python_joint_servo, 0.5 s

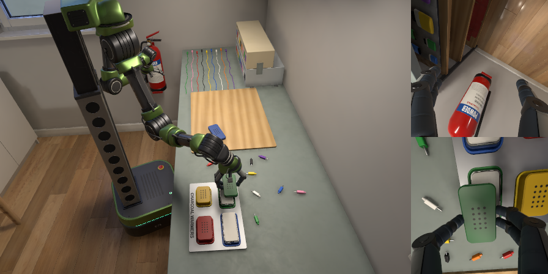R joints 68 20 92 28 -83 136, 336 -705 920, 0 0 -100, -94 34 0, 50, tips 0 -34 144, 12 34 146, -12 33 146. L joints 33 -23 128 -28 -111 -35, 282 427 865, 33 35 -88, -94 6 -33, 126, tips 0 75 145, 12 -74 147, -12 -74 147. Torso joints 651. Base. Camera 21 -1331 1813, 25 70 -67, 92 -38 -6
right.servo_j([1.180, 0.346, 1.605, 0.496, -1.447, 2.377])
right.gripper.move(0.050)
right.move_thumb(0.000, -0.034, 0.144)
right.move_index(0.012, 0.034, 0.146)
right.move_middle(-0.012, 0.033, 0.146)
left.servo_j([0.577, -0.397, 2.231, -0.495, -1.931, -0.607])
left.gripper.move(0.126)
left.move_thumb(0.000, 0.075, 0.145)
left.move_index(0.012, -0.074, 0.147)
left.move_middle(-0.012, -0.074, 0.147)
torso.move(0.651)
base.move(0.000, 0.000, 0.000)

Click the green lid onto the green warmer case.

right.servo_j([1.229, 0.357, 1.553, 0.516, -1.446, 2.322])
right.gripper.move(0.036)
right.move_thumb(0.000, -0.001, 0.133)
right.move_index(0.012, 0.005, 0.138)
right.move_middle(-0.012, 0.004, 0.138)
